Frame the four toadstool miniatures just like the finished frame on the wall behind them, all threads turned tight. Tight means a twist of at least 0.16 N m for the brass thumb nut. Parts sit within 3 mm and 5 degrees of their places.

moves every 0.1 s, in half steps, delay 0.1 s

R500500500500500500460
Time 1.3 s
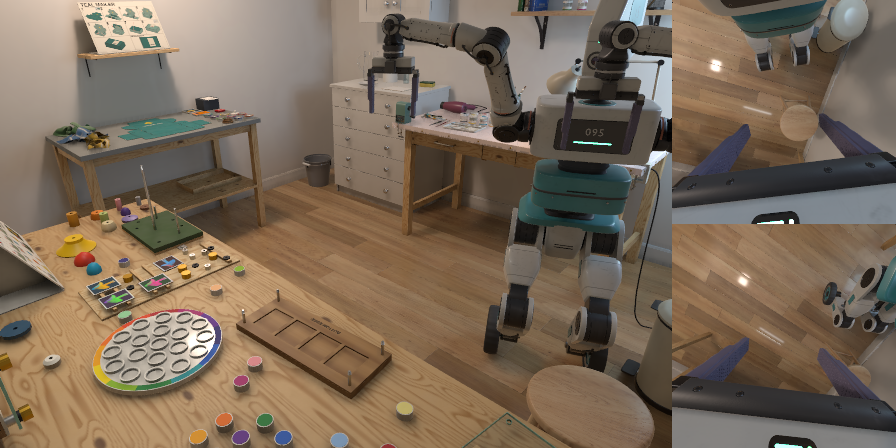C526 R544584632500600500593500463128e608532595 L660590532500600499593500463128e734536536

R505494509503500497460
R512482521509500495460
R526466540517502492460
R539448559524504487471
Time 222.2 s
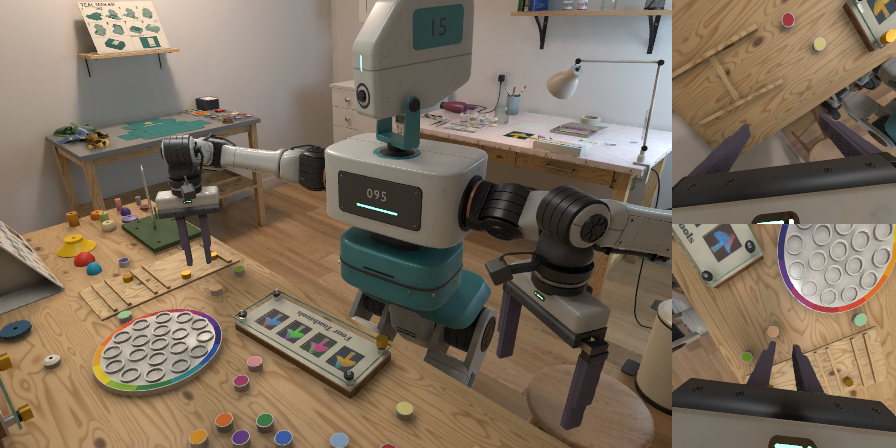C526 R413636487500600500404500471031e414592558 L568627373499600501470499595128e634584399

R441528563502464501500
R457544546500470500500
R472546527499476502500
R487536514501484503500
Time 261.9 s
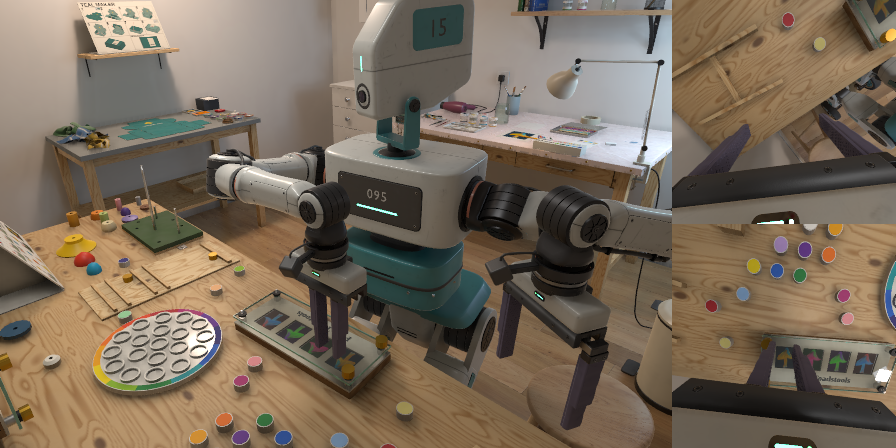C526 R490636409500600499424501565031e439577468 L568627373499600501470499595128e634584399

R413500561502466501500
R414502560502466501500
R415500560502466501500
R415500560502466501500
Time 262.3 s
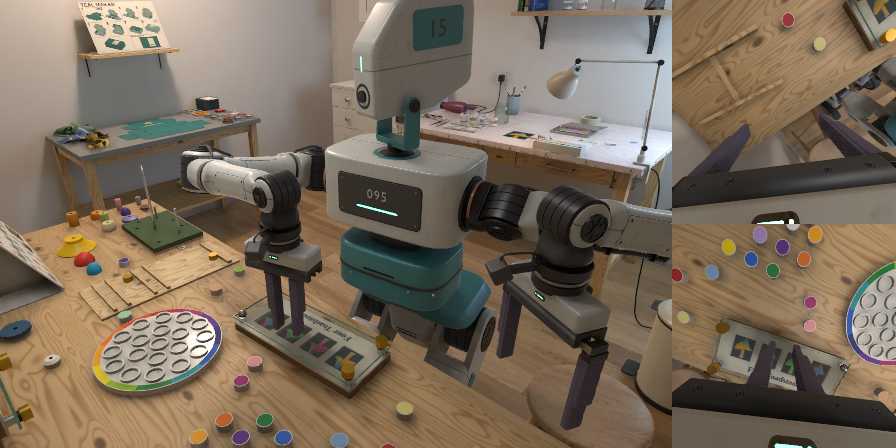C526 R470636423500600499409500542031e423579484 L568627373499600501470499595128e634584399

R415500560502466501500
R415500560502466501500
R415500560502466501500
R414500560502464501500
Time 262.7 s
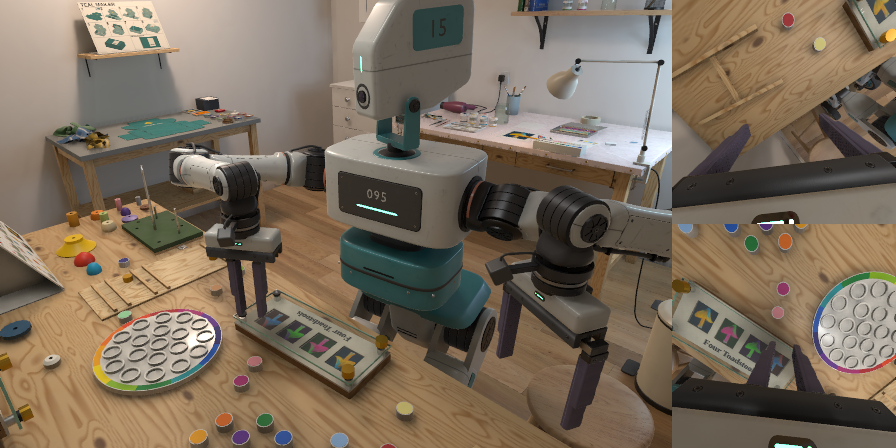C526 R451636436500600499401500517031e413583503 L568627373499600501470499595128e634584399

R414500560502464501500
R415500560502466501500
R415500560500466500500
R415500560500466500500
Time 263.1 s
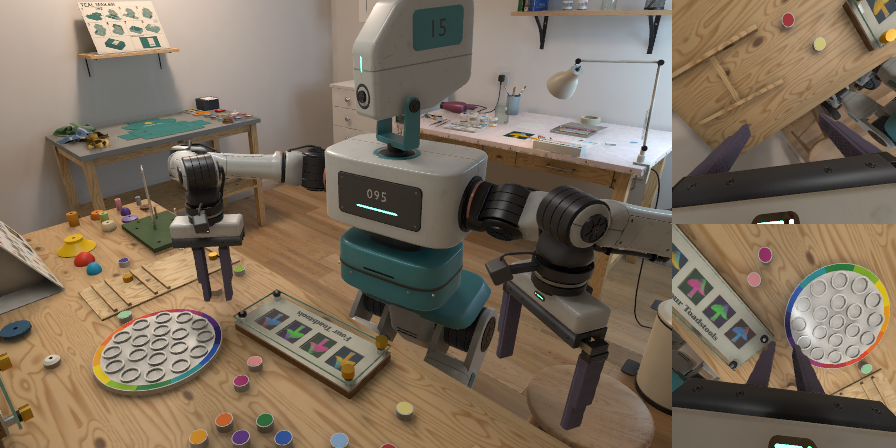C526 R430636451500600499401500487031e409587522 L568627373499600501470499595128e634584399

R415500560502466501500e498506572
R414500560502464501500e502504567
R414500560502464501500
R415502560502466501500
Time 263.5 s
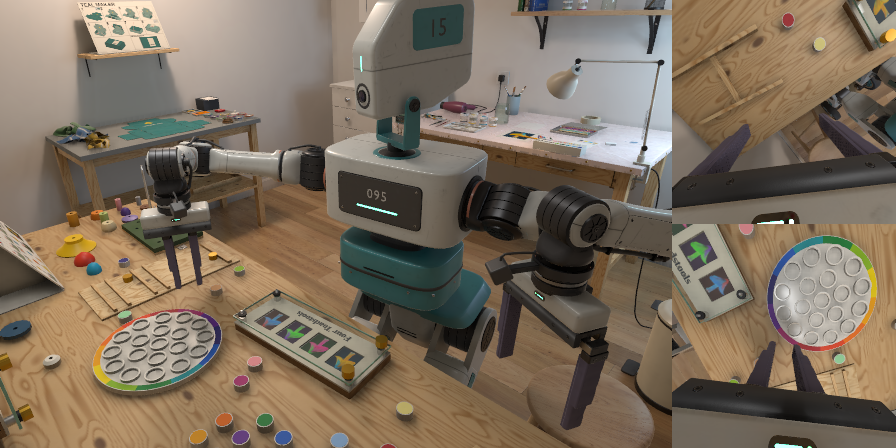C526 R410636465500600500408500461031e409589537 L568627373499600501470499595128e634584399

R415500560500466500500
R414500560499464502500
R414500560501464503500
R415500560502466501500
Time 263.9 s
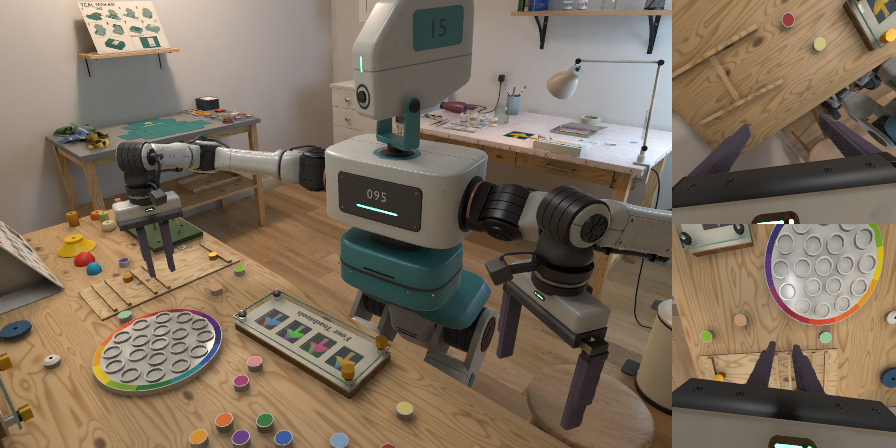C526 R391636478500600499422500438031e411591547 L568627373499600501470499595128e634584399

R415502560502466501500
R416508559501464503500
R420518556501466503500
R436532544499470502500
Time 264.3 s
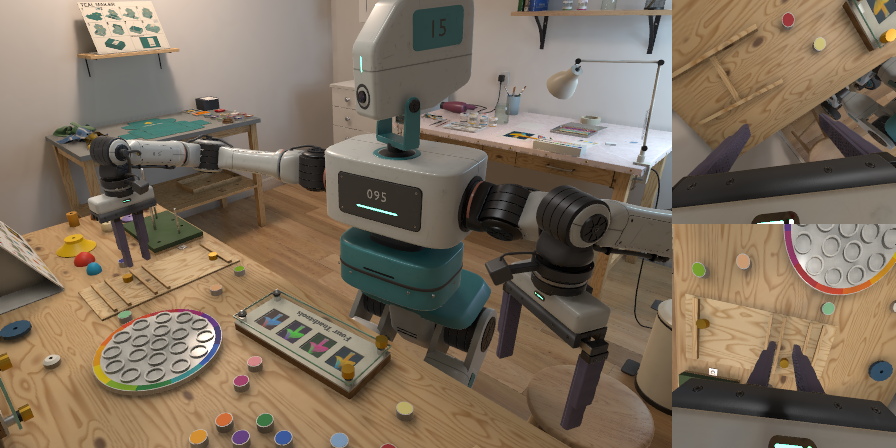C526 R375637490500600500438500422031e412592551 L568627373499600501470499595128e634584399

R455544530499474502500
R475542517502480501500
R490530507502488501500
R498516499
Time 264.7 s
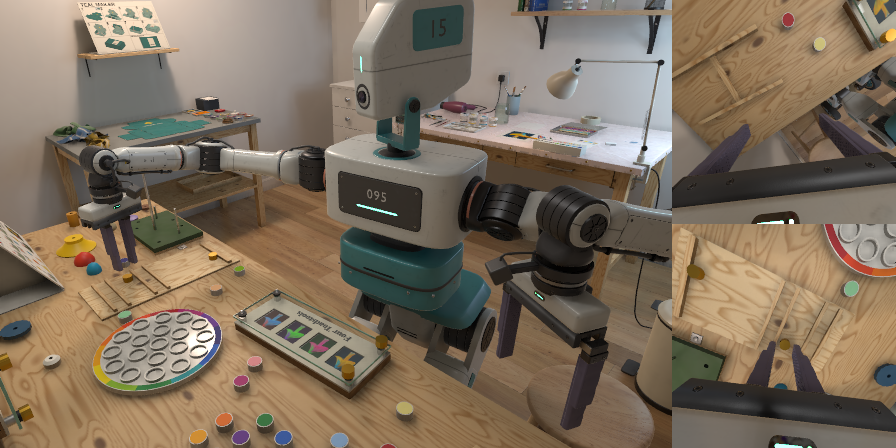C526 R366646496501600500453500412031e412594553 L568627373499600501470499595128e634584399

hold
hold
hold
R500506500
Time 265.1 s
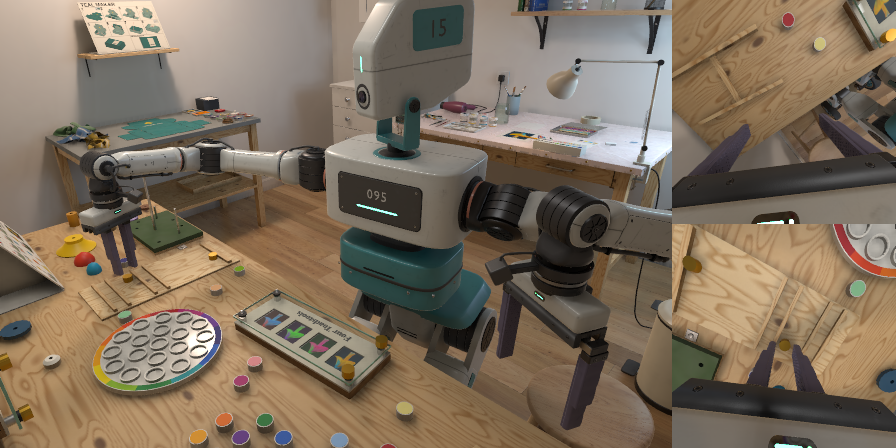C526 R366647496500600500453500412031e412594553 L568627373499600501470499595128e634584399

R501512498
R501516498
R500518500
R500516500
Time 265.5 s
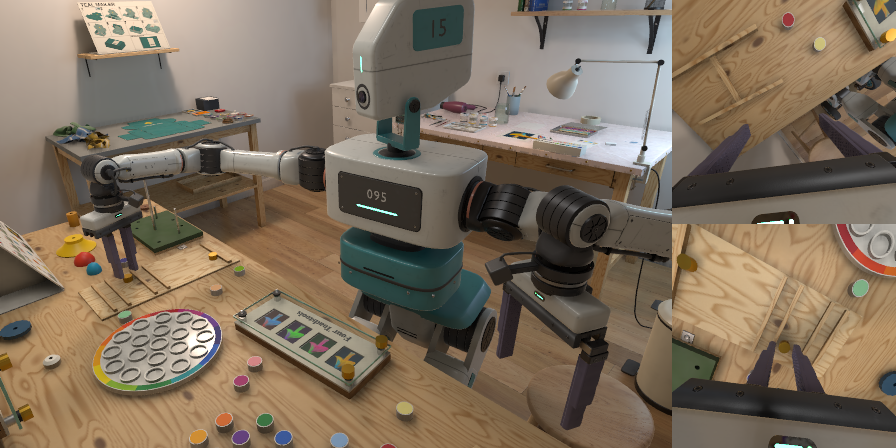C526 R366650495500600500453500412031e412595553 L568627373499600501470499595128e634584399

R500512500
hold
R500504500
R500502500500500500481
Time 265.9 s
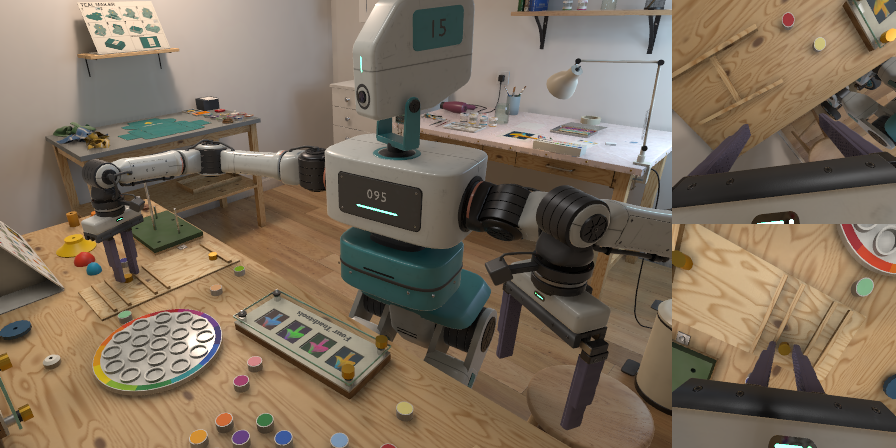C526 R366652495500600500453500412031e413595554 L568627373499600501470499595128e634584399

hold
hold
hold
hold
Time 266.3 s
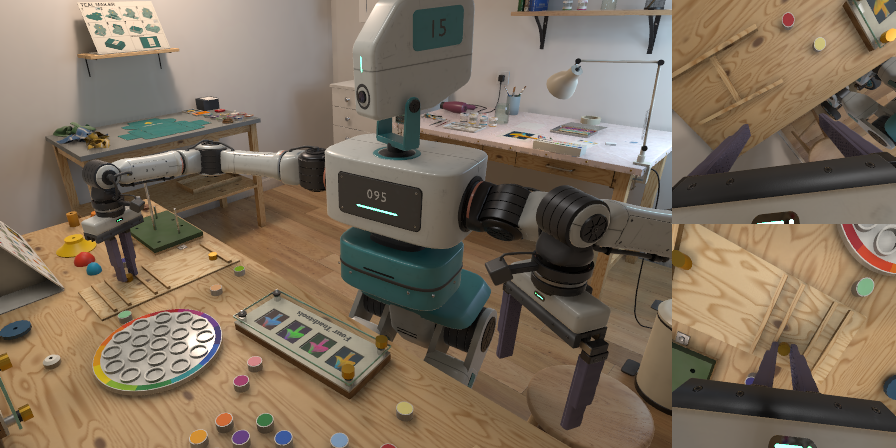C526 R366652495500600500453500412022e413595554 L568627373499600501470499595128e634584399

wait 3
R500482500500498500500e501488503 Le498500499
R504462500500496500500
R520442494500486500500
R542430486500474500500
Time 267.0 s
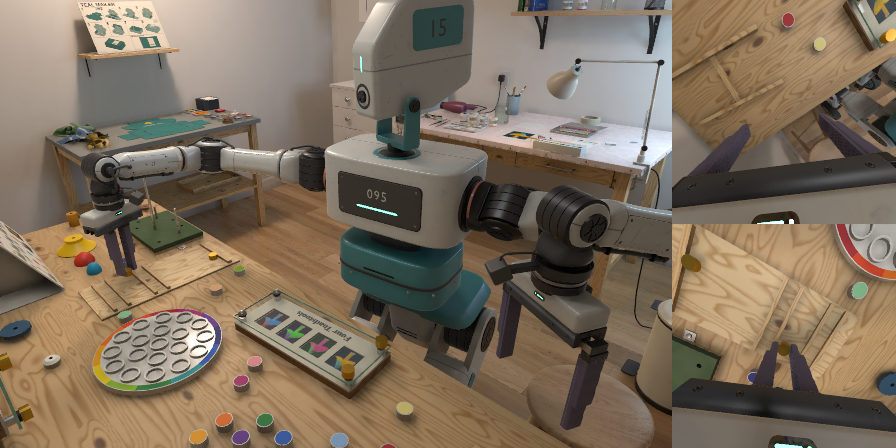C526 R369642495500600500460500408022e413593554 L567627373499600501470499595128e634584398

R567442478500466500500
R591466473500464500500
R602486469501466498500
R605496467501466498500
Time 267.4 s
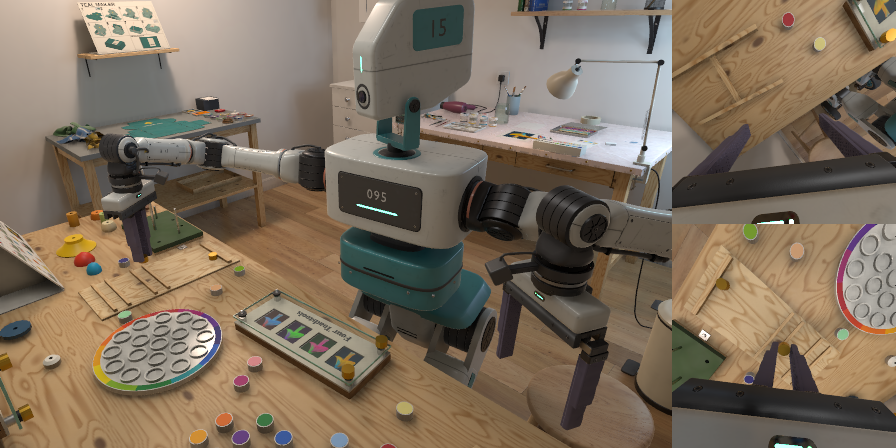C526 R386635489499600500483500401022e413592556 L568627373499600501470499595128e634584398

R606500465499464497500
R607502467499464497500
R607502467501466498500
R606502465501466498500e490490469
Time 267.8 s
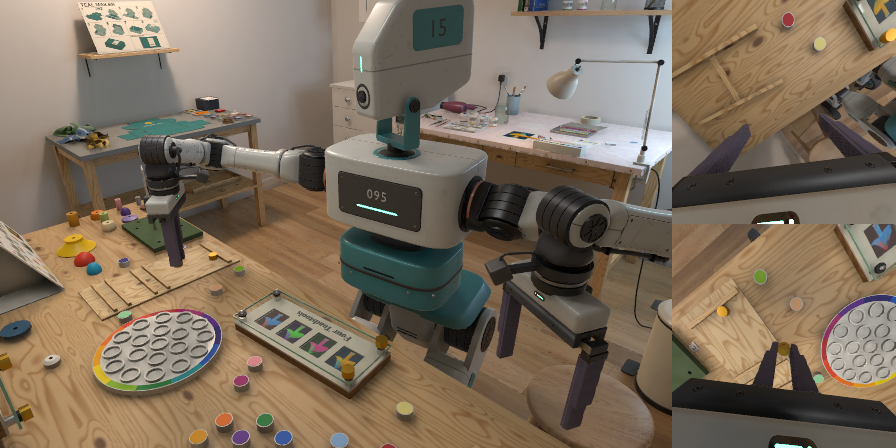C526 R413635481498600500513500401022e413591554 L568627373499600501470499595128e634584398

R606502465500464496500e490484460
R608500466500464496500
R608500466499464497500
R606500465499466497500
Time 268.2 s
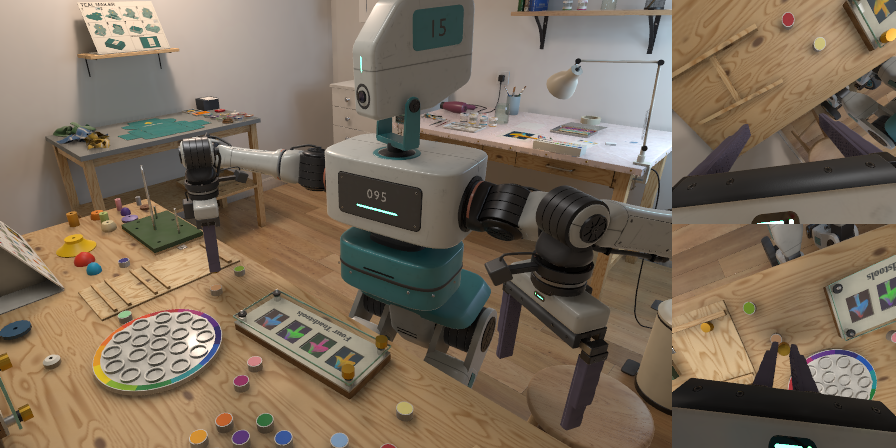C526 R436635474499600500540500408022e410588543 L568627373499600501470499595128e634584398

R606502465501466498500
R605504467501466498500
R595508471499468497500e502480418
R580510475499474497500e504486427
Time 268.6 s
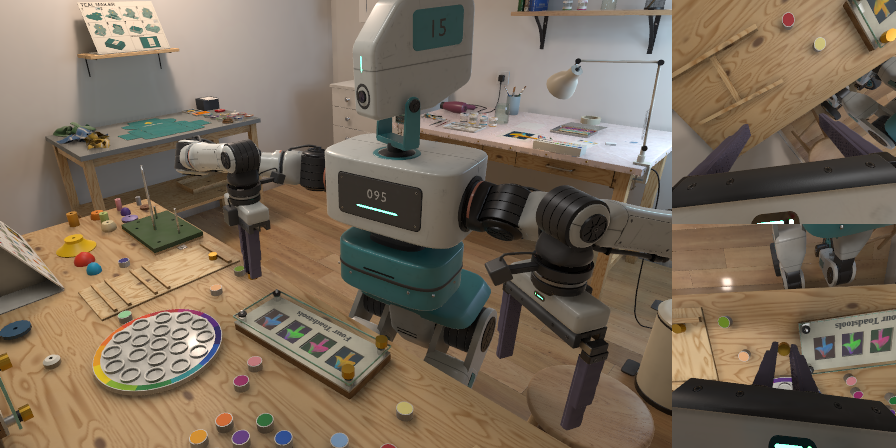C526 R455636468499600500559501420022e409585524 L568627373500600501470499595128e634584398

R552514482499482497500e505496450
R529516489499488497500e504504471
R513510495
hold
